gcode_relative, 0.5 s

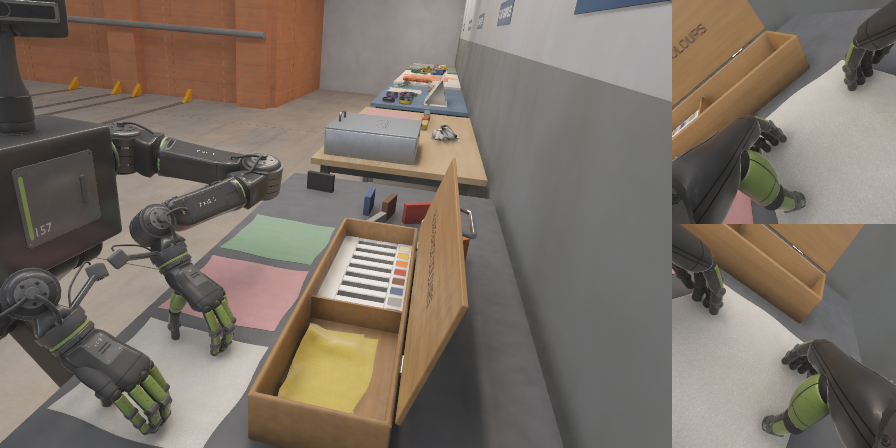R 386 -180 815, 1 9 -100, 99 12 2, 77, tips 14 1 124, 21 93 126, 4 93 125, -13 94 122, -28 95 107. L 380 -15 815, 2 -10 -99, -100 5 -2, 76, tips 14 -1 124, 21 -90 126, 4 -93 125, -13 -88 122, -27 -90 109. Base. Camera 804 -595 1357, -27 88 -39, 94 32 7

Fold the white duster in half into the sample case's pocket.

T1 G91 G1 X0.0 Y0.0 Z0.0 A0.0 B-0.3 C-0.1 S73.6
T1 M100 (thumb) 0.3 6.8 1.0
T1 M100 (index) 0.0 -3.2 0.0
T1 M100 (middle) -1.2 -2.2 0.0
T1 M100 (ring) 0.0 -5.2 0.0
T1 M100 (little) 0.0 -3.8 1.0
T2 G91 G1 X-0.3 Y0.0 Z0.1 A0.0 B0.0 C0.0 S59.2
T2 M100 (thumb) 0.5 4.6 -1.0
T2 M100 (index) -0.4 -1.9 0.0
T2 M100 (ring) 0.1 3.0 0.0
T2 M100 (little) 0.1 2.9 -0.2
